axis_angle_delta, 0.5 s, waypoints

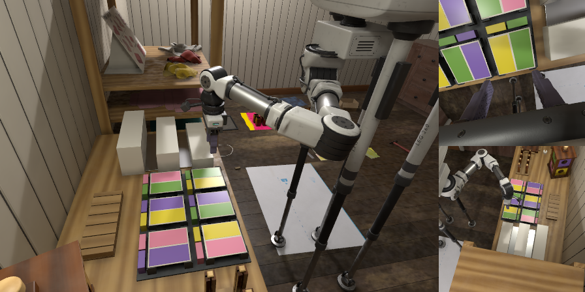R 625 77 182, 1 0 -100, 1 -100 0, 62. Base. Camera 753 798 659, -18 -82 -55, -98 19 4

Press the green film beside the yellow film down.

done
